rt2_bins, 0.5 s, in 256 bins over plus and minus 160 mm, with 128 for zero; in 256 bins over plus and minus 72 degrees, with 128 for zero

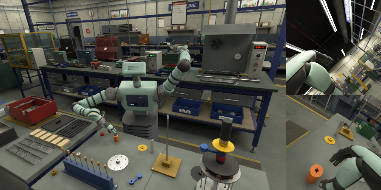R 412 -145 88, -25 12 -96, 43 90 0, 45, tips 13 11 104, 20 68 105, 5 68 105. L -152 207 615, -38 -78 -50, 25 43 -87, 81, tips 13 10 103, 18 -89 104, 3 -90 105. Base. Camera 1367 261 812, -91 -15 -39, -15 99 -4

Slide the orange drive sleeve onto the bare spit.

0 123 133 116 128 128 133 114 128 128 128 128 128 128 128 128 128 128 128 128 128 128 128 0 128 128 128 128 128 128 128 128 128 128 128 128
